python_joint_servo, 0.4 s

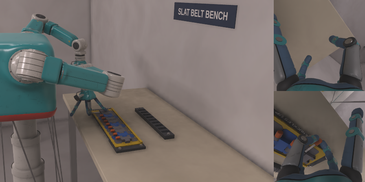R joints 75 7 -78 99 68 -91 15, 301 66 31, 6 0 -100, 0 100 0, 7, tips 0 -10 123, 85 0 117, 0 10 123, -85 0 117. L joints 77 99 -89 130 -89 68 -132, 325 399 106, 1 0 -100, -100 -1 -1, 62, tips 0 37 123, 97 0 108, 0 -38 123, -96 0 108. Torso joints 471. Base. Camera 8 -1377 586, 34 90 -29, 94 -35 3
right.servo_j([1.304, 0.119, -1.358, 1.721, 1.186, -1.592, 0.253])
right.gripper.move(0.007)
right.move_thumb(0.000, -0.010, 0.123)
right.move_index(0.085, 0.000, 0.117)
right.move_middle(0.000, 0.010, 0.123)
right.move_ring(-0.085, 0.000, 0.117)
left.servo_j([1.340, 1.722, -1.560, 2.273, -1.552, 1.187, -2.309])
left.gripper.move(0.062)
left.move_thumb(0.000, 0.037, 0.123)
left.move_index(0.097, 0.000, 0.108)
left.move_middle(0.000, -0.038, 0.123)
left.move_ring(-0.096, 0.000, 0.108)
torso.move(0.471)
base.move(0.000, 0.000, 0.000)

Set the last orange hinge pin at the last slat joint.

right.servo_j([1.300, 0.120, -1.363, 1.704, 1.182, -1.583, 0.238])
right.gripper.move(0.000)
right.move_thumb(0.000, -0.002, 0.118)
right.move_index(0.087, 0.000, 0.115)
right.move_middle(0.000, -0.003, 0.116)
right.move_ring(-0.087, 0.000, 0.115)
left.servo_j([1.340, 1.721, -1.560, 2.272, -1.552, 1.187, -2.309])
left.move_thumb(0.000, 0.038, 0.123)
left.move_index(0.097, 0.000, 0.109)
left.move_ring(-0.097, 0.000, 0.108)
